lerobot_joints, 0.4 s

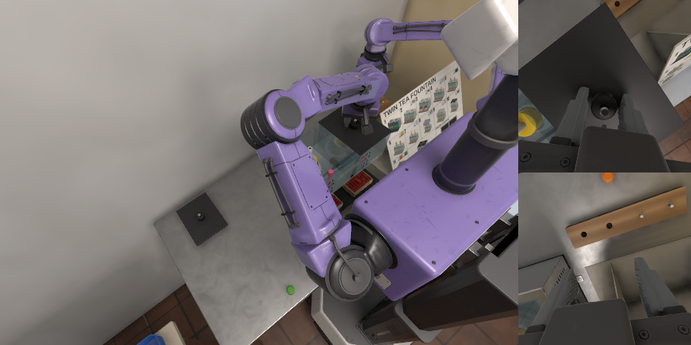R joints 116 64 56 96 -51 -95 63, 519 -368 244, 0 0 -100, -13 -99 0, 70. L joints 130 -2 69 101 -48 -63 65, 378 -147 312, 19 -21 -96, -72 -70 1, 38. Torso joints 784. Base. Camera 5 389 1004, 50 -23 -83, -58 -80 -13
{"right_j1.pos": 115.9, "right_j2.pos": 63.6, "right_j3.pos": 56.4, "right_j4.pos": 95.6, "right_j5.pos": -51.4, "right_j6.pos": -94.5, "right_j7.pos": 63.5, "right_grip.pos": 74, "left_j1.pos": 129.5, "left_j2.pos": -2.5, "left_j3.pos": 69.0, "left_j4.pos": 100.9, "left_j5.pos": -47.5, "left_j6.pos": -62.5, "left_j7.pos": 64.7, "left_grip.pos": 41, "t1.pos": 784.4, "forward.pos": 0.0, "left.pos": 0.0, "turn_left.pos": 0.0}

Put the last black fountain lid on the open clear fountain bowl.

{"right_j1.pos": 115.9, "right_j2.pos": 63.5, "right_j3.pos": 56.4, "right_j4.pos": 95.6, "right_j5.pos": -51.4, "right_j6.pos": -94.5, "right_j7.pos": 63.5, "right_grip.pos": 74, "left_j1.pos": 129.4, "left_j2.pos": -1.8, "left_j3.pos": 69.9, "left_j4.pos": 101.2, "left_j5.pos": -47.4, "left_j6.pos": -63.7, "left_j7.pos": 65.2, "left_grip.pos": 52, "t1.pos": 784.8, "forward.pos": 0.0, "left.pos": 0.0, "turn_left.pos": 0.0}
